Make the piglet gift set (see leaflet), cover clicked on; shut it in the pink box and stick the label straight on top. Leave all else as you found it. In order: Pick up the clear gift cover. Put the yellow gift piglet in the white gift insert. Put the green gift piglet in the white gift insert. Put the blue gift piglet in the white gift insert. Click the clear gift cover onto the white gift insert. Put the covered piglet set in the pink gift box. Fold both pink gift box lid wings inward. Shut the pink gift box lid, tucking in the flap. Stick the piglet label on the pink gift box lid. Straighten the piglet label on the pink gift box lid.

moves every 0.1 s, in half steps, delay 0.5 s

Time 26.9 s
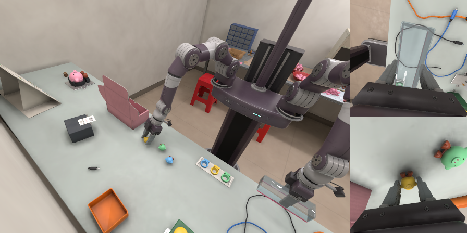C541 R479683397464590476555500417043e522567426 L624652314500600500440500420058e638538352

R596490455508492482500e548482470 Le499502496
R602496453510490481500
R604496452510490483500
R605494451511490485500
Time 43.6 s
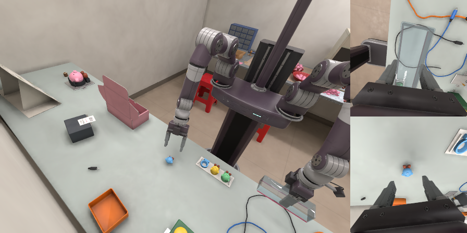C541 R516665375486590459595500469070e540548416 L624652314500600500440500420058e638538352

R490548480500516500500
R491544482500512500500
R492538486
R493534488
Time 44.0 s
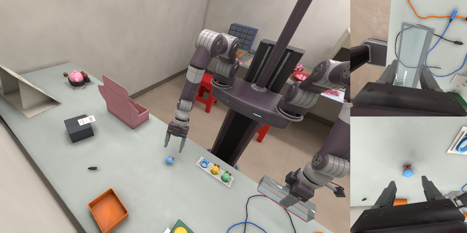C541 R516668374485590460594500465067e540549415 L624652314500600500440500420058e638538352

R496528489
R498514494500502500497
R500504500
hold
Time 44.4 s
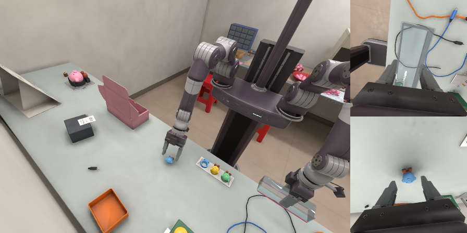C541 R513678369481590461590500456064e539560410 L624652314500600500440500420058e638537352

R501498502498498501497
hold
R501498502500500500497
hold
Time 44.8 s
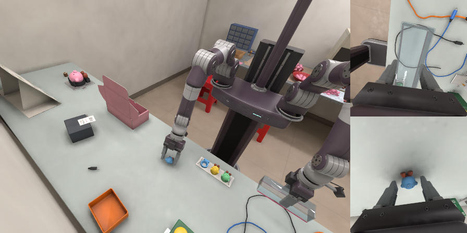C541 R512683367481590461589500455061e538566408 L624652314500600500440500420058e638537352

R501498502500500500497
hold
R501498502500500500497
R501498502
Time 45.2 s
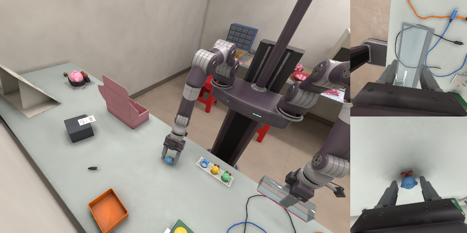C541 R512683367481590461590500456055e538566408 L624652314500600500440500420058e638537352

R501498502500500500497
hold
R501498502500500500497
hold
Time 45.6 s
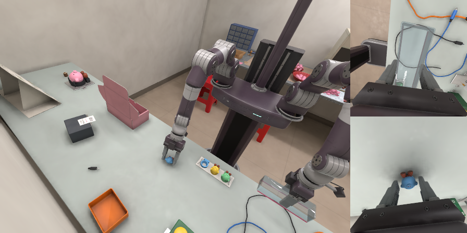C541 R512683367481590461590500456049e538566408 L624652314500600500440500420058e638537352

R501500502500500500497
hold
R501498502500500500497
R501498502500500500497
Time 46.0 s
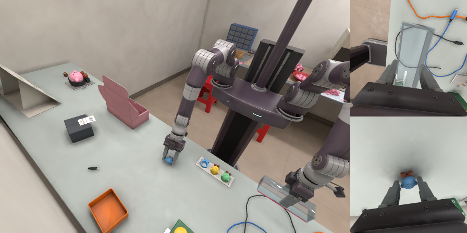C541 R512683367481590461590500456044e538566408 L624652314500600500440500420058e638537352

R501498502500500500497
hold
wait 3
R503498503
hold
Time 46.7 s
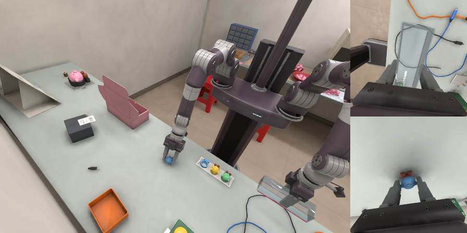C541 R512683367481590461590500456043e538566408 L624652314500600500440500420058e638537352

R503498501
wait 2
R501476504
R502452506
R505430507
R514418507502502499500
R543434504509504496500
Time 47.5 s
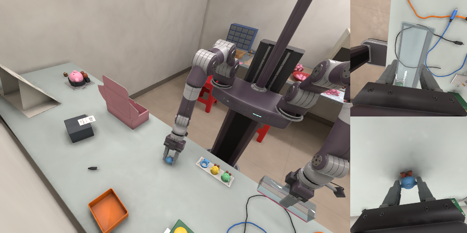C541 R513683367481590461590500456043e538566408 L624652314500600500440500420058e638537352

R571458499516508491500
R591478496522510489500
R599488495523510488500
R602492496523510487500
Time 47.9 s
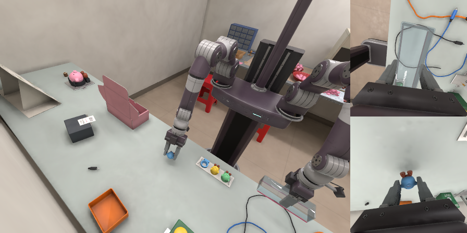C541 R514669368481590462589500455043e542553411 L624652314500600500440500420058e638537352

R601492498522510485500e549482461 Le501500502
R599492499520510485500
R594492497518510486500
R575494498514508488500
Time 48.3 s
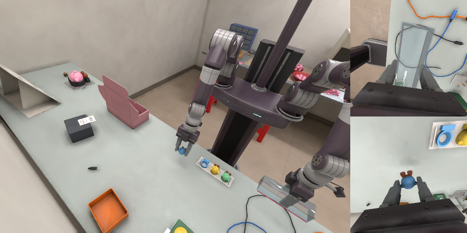C541 R529663367484595474587501450043e551546410 L624652314500600500440500420058e638538352

R554494500509506490500
R529496501504504494500
hold
R501500502501500497500
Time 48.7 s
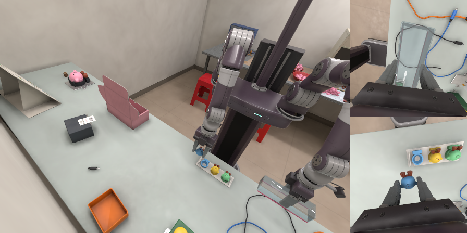C541 R550661367492599490583501444043e563543404 L624652314500600500440500420058e638538352

hold
hold
R501518502
R501542504
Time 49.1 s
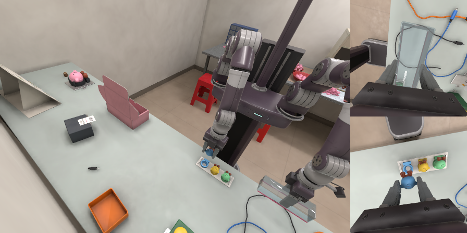C541 R560660366497600497580501440043e569542402 L624652314500600500440500420058e638538352

R501556504
R501560502
R500552504
R500542504
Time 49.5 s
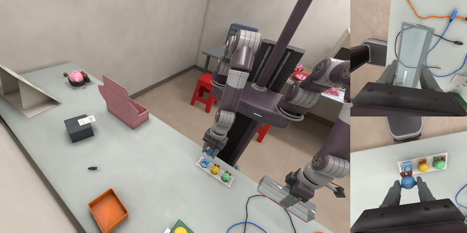C541 R560661366498600497580500440043e569543402 L624652314500600500440500420058e638538352

R501534502
R501530504498500501505
R501518502
hold
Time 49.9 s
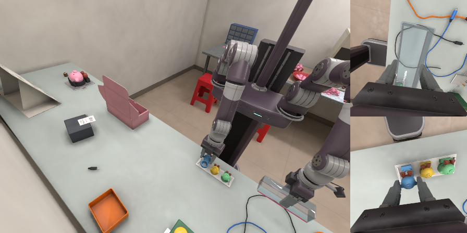C541 R560674366498600498580500440043e568552397 L624652314500600500440500420058e638538352

hold
R500498504
hold
hold
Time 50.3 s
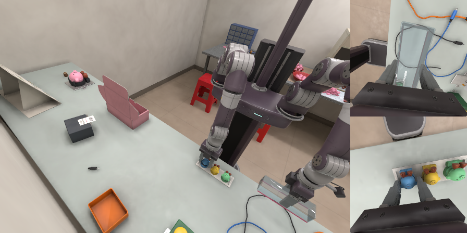C541 R560681366498600497580500440043e567559394 L624652314500600500440500420058e638538352

hold
R501474502 L485502517
R501444502 L467506535502498499500
R498420505 L450508552504498499500
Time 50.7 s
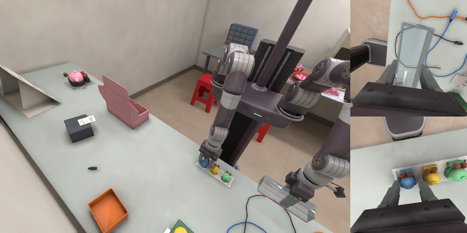C541 R560681366497600497580500440048e567559393 L624652314500600500440500420058e638538352

R493410516502498499500 L439510563504500499500
R481428549506494498500 L434512567
R467454580509490496500 L433514570502500499500
R461472596509490496500 L431514569
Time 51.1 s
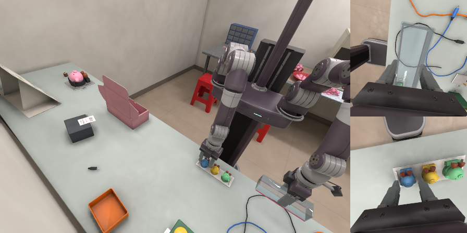C541 R560678366497600497580500440048e567558394 L622653316500600500440500420058e638538353

R459476601507492497500 L430514567500502500500
R459478601507494497500 L432514566
R460478600507496497500 L433514568499502503500
R460478600 L434512566
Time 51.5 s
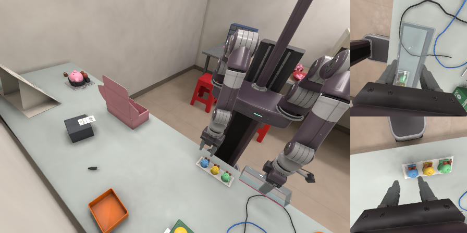C541 R557661373498600498582500443048e567543402 L609656329502600502441503419058e628538357

R460478598501502497500 L438512561500500504500
R460478598501504497500 L451510550498500505500
R460476598500508500500 L464506534
R463478595499510503500 L481502518
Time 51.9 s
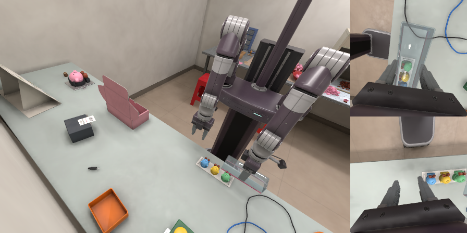C541 R548657394501600503585500448048e559535413 L593660343503600502440503420058e617540364

R465480590498510505500
R471482572500510506500
R480486551500508504500
R490492528
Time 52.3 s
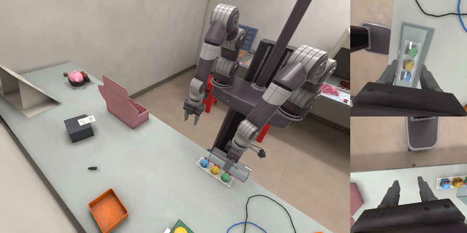C541 R538652415504600503585498447048e552529427 L581662355501600500440500420058e608543372

R498498512503502501500
hold
hold
hold
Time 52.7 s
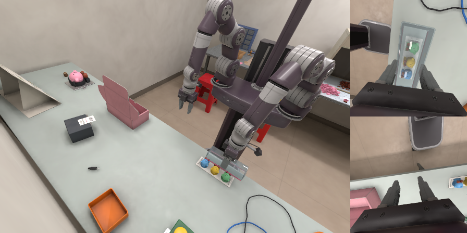C541 R530648433501600499580499440048e548524443 L579663357500600500440500420058e607543374

hold
L504498500
L504498499
hold
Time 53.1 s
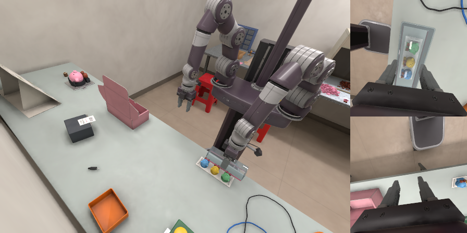C541 R530648434501600500580500439048e547524444 L579663356500600500440500420058e607543374

hold
hold
L488512507
L475526512
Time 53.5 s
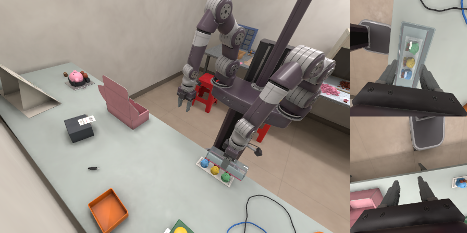C541 R530648434500600500580500439048e547524444 L579663356500600500440500420058e607543374

L467536513498502501500
L468540513
L482546509501502502500
L495546504
L502540499
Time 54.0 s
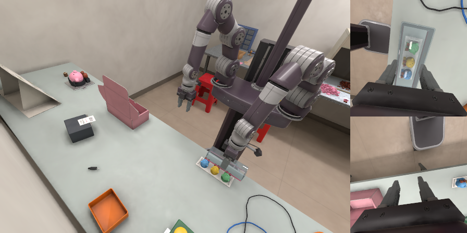C541 R530648434500600500580500439048e547524444 L578664357500600500440500420058e606544374

L504530499
L502522499
L503522501
L503522501
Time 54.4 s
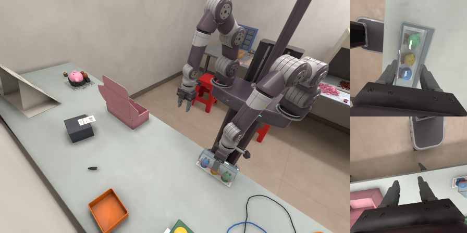C541 R530648434500600500580500439048e547524444 L572673359501600500439500421058e599553374

L503526501
hold
L503528501
hold
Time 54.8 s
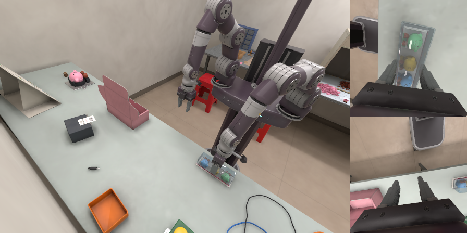C541 R530648435500600500580500439048e547524444 L572681359500600500439500421058e597560372

hold
L503512501
L503498501
L503482501
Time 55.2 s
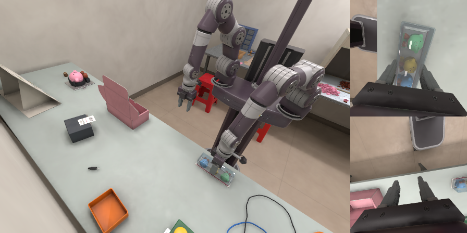C541 R530647435500600500580500439048e547524444 L572681359500600500439500421058e597561372

L503468501
L503460503
L505466502
L502480499
hold
